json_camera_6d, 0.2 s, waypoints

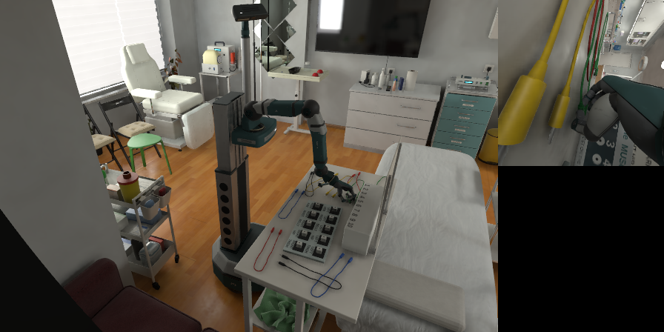R 556 203 1770, 22 92 -31, 96 -16 21, 1, tips 17 35 105, 18 60 106, 7 44 71. Base. Camera 1915, -3 -87 -49
{"arm": {"position": [0.556, 0.203, 1.770], "rotation": [-0.149, 0.349, 0.925, 0.964, -0.156, 0.214], "gripper": 0.001, "thumb": [0.017, 0.035, 0.105], "index": [0.018, 0.060, 0.106], "middle": [0.007, 0.044, 0.071]}, "base": [0.000, 0.000, 0.000]}

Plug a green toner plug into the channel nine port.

{"arm": {"position": [0.555, 0.201, 1.769], "rotation": [-0.151, 0.350, 0.925, 0.965, -0.151, 0.215], "gripper": 0.000, "thumb": [0.018, 0.039, 0.104], "index": [0.019, 0.056, 0.105], "middle": [0.007, 0.044, 0.068]}, "base": [0.000, 0.000, 0.000]}
